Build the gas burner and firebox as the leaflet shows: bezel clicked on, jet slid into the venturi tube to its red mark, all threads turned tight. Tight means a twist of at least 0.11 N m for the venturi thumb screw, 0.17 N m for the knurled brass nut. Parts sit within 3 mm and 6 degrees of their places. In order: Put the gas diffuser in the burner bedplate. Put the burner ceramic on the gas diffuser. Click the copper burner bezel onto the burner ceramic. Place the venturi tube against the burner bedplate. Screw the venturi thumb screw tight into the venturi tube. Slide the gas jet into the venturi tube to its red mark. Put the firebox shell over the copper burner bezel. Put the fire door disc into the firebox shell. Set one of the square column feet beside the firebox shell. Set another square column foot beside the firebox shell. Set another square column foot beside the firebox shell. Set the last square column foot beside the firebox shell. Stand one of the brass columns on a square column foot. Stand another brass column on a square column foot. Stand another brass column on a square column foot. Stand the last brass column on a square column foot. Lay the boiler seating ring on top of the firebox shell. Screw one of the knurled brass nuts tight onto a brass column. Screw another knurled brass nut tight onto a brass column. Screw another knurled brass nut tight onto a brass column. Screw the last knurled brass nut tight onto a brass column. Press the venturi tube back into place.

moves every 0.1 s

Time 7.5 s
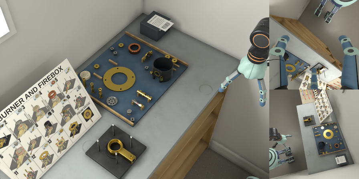C551 R596734440500600499457499410142t500418647i571541647m429541647e667679393

hold
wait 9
R500498500
R500493500e501494500
R500487500e501487500
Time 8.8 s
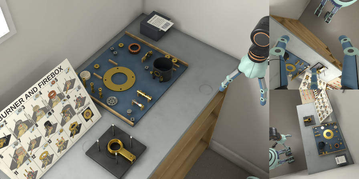C551 R596732440500600499457499410142t500418647i571541647m429541647e667678393

R500482500e501482500
R500478500e500481500
R500475500e500481501
R500477500e500481500
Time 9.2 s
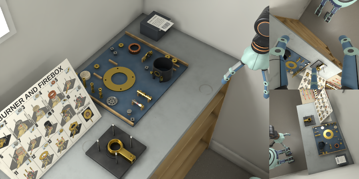C551 R596722440500600499457499410142t500418647i571541647m429541647e668670393

R500480500e500481500
R499480500e500481500
R499481500e500481500
R500481501e500480500
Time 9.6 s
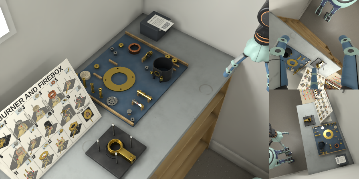C551 R596713440500600499457499410142t500418647i571541647m429541647e667661394

R500480501e501479500
R499478500e501479500
R499479500e501479500
R500479500e501478500
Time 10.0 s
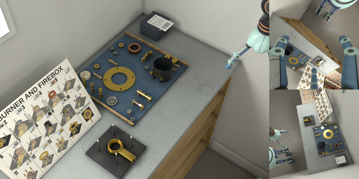C551 R596703441500600499457499410142t500418647i571541647m429541647e667652394

R500480500500500500500e501477499
R500479500e501476499
R500481500e501476500
R500485500e501477500
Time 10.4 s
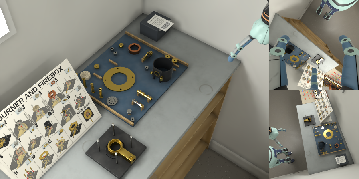C551 R596695440500600499457499410142t500418647i571541647m429541647e668642394

R500491500e501482500
Re500491500
hold
hold
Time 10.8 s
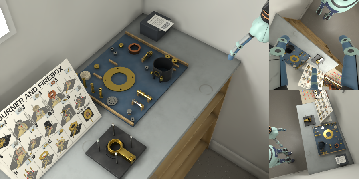C551 R596694441500600499457499410142t500418647i571541647m429541647e668637394

hold
hold
hold
B506499497
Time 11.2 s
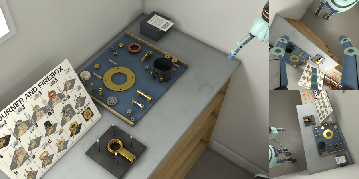C551 R596693441500600499457499410142t500418647i571541647m429541647e668637394

B518496490
B531492482
B542488476
R496502504 B550486472
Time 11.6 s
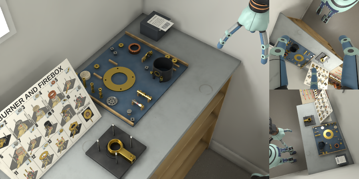C551 R587693455500600499451499413142t500418647i571541647m429541647e658637402

B556485469
B558484468
B557484468
B552486470
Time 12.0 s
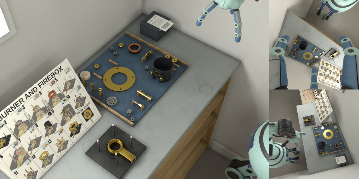C551 R573694481500600499443499418142t500418647i571541647m429541647e640637421

B546488474
B536490479
B524493486
B511497493
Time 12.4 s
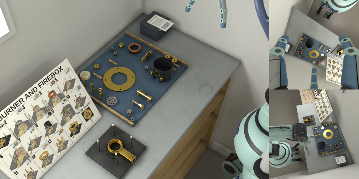C551 R567694496500600499438499421142t500418647i571541647m429541647e628637434

hold
hold
hold
hold
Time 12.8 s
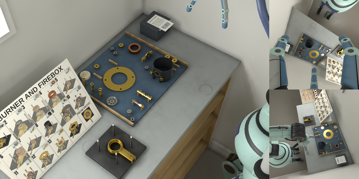C551 R568693495500600499438499421142t500418647i571541647m429541647e628637434

hold
hold
hold
R492500498500501500500t500508500i493496500m507496500
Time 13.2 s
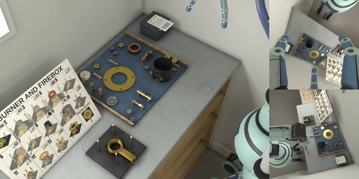C551 R567693495500600499438499422142t500418647i570541647m430541647e628637434

R482500497499502499500t500512500i490494500m510494500
R469500495499503499500t500511500i490495500m510495500
R459501493499504499500t500508499i491495499m509495499
R449501491498505498500t500506500i491495500m509495500
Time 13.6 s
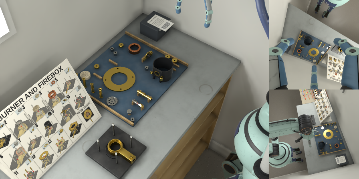C551 R553693493503600498434500425117t500433647i557533647m443533647e621638440

R442502489498507497500t500505500i491494500m509494500
R439507489498508497500t500506500i490494500m510494500
R440515489498508498500t500507500i490494500m510494500
R448529491498508498500t500508500i490494500m510494500
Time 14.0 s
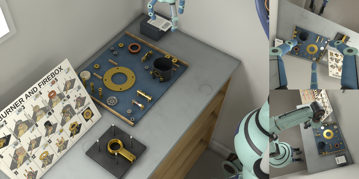C551 R527698488508600495426502433093t500441647i545526647m455526647e601644451

R457542493498509497500t500508500i490494498m510494498
R467552495498509497500t500508500i493496498m507496498
R475557496498508497500t500508500i496498498m504498498
R481561497498508497500t500508500i497499498m503499498
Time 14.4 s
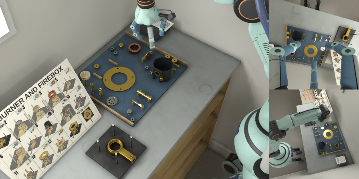C551 R513721485513599491418506443074t500451647i537521645m463521645e585652456

R486561498498509497500t500503500i495497499m505497499
R490562498499509497500t500513498i482490494m518490494
R492562499499508497500t500505497i500500499m500500499
R494561499499507497500t500504499i500500499m500500499
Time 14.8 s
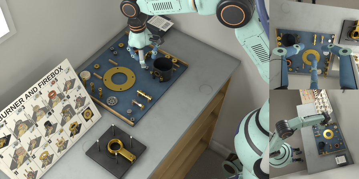C551 R509749485518597486412510454055t500460645i529517642m471517642e575660460

R496562500499506497500t500498498i509505502m491505502
R497558500499505497500
R498553500500504498500
R500545500
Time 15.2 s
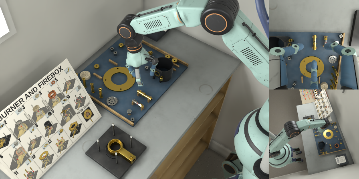C551 R508774485521596484409513460065t500459643i535520643m465520643e565671464

R500534500500501500500
R500523500
R500515500
R501507500
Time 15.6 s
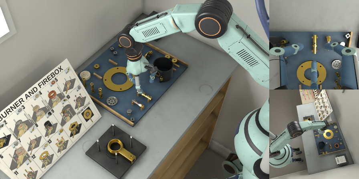C551 R508783485521596484409513461066t500459643i535520643m465520643e562676466

R501502500
R500500500
hold
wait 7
R500508500
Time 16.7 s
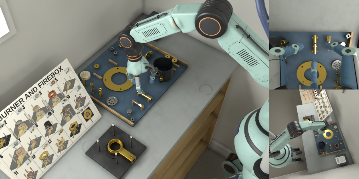C551 R508783485521596484409513461066t500459643i535520643m465520643e562676466

R499516500
R499523500
R500525500
R500520500
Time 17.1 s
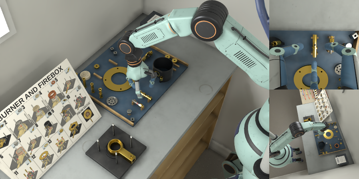C551 R508792485521596484409513461066t500459643i535520643m465520643e559681467

R500512500
R500506500
hold
hold
